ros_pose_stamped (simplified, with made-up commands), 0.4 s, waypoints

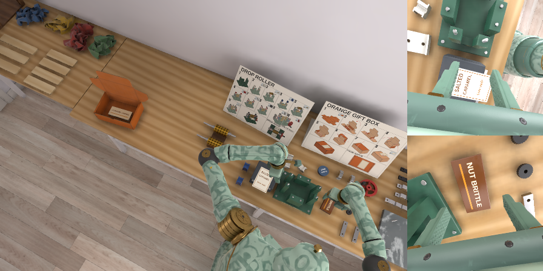R 539 23 77, 0 0 -100, 29 -96 0, 85. L 395 281 182, 7 -31 -95, -90 -43 7, 50. Base. Camera -101 203 1527, 24 32 -92, 77 -64 -2
right_pose: {position: {x: 0.5393, y: 0.0229, z: 0.0770}, orientation: {x: -0.989, y: -0.149, z: -0.001, w: 0.001}}
right_gripper: {position: 0.0851}
left_pose: {position: {x: 0.3954, y: 0.2806, z: 0.1819}, orientation: {x: 0.837, y: -0.523, z: 0.112, w: 0.113}}
left_gripper: {position: 0.0499}
base: {forward: 0.0000, left: 0.0000, turn_left: 0.000}

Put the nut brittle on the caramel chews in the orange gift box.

right_pose: {position: {x: 0.5410, y: 0.0228, z: 0.0517}, orientation: {x: -0.989, y: -0.145, z: -0.003, w: 0.001}}
left_pose: {position: {x: 0.3953, y: 0.2806, z: 0.1819}, orientation: {x: 0.837, y: -0.523, z: 0.113, w: 0.114}}
